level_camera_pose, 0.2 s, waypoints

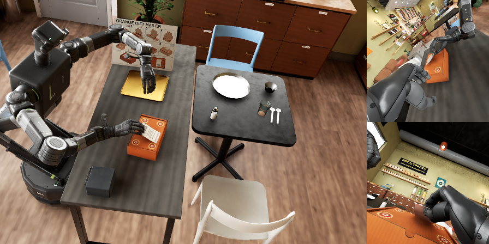R -59 1264 1072, 88 41 24, 45 -89 -9, 0, tips 15 42 124, 20 54 125, 4 53 124, -12 54 121, -28 51 109. L -64 1217 1321, 6 97 -23, -25 24 94, 49, tips 15 -15 124, 21 -79 126, 4 -79 125, -12 -80 121, -28 -81 109. Base. Camera 1385, 10 74 67, 99 -13 0
R485816518588541524545411491000t500500500i500500500m500500500r500500500l500500500 L484804580506597477475524594049t500500500i500500500m500500500r500500500l500500500 B500500500

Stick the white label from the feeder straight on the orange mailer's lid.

R484819519587541526544411492000t500505498i500495498m500497499r501499499 L489805566505597476478524594049l500501500 B500501500
